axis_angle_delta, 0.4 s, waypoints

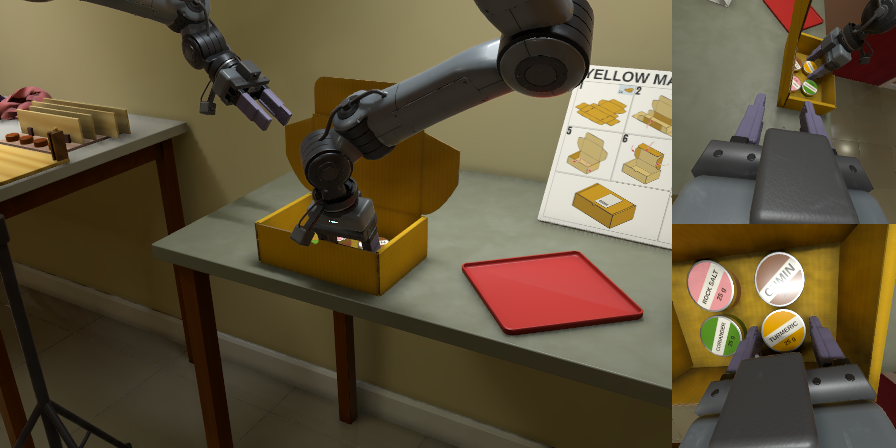R 325 -64 23, 34 0 -94, -1 -100 0, 66. L 468 169 203, -14 -81 -57, -99 11 9, 48. Base. Camera -557 -537 532, 79 45 -41, 48 -88 -5

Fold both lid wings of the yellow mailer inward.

right position: 0.0 -0.1 2.2; rotation: -0.30 0.69 0.66 0.9; gripper: 6.6
left position: 0.0 0.0 0.0; rotation: 0.35 -0.09 0.93 0.8
base: 0.0 0.1 0.0
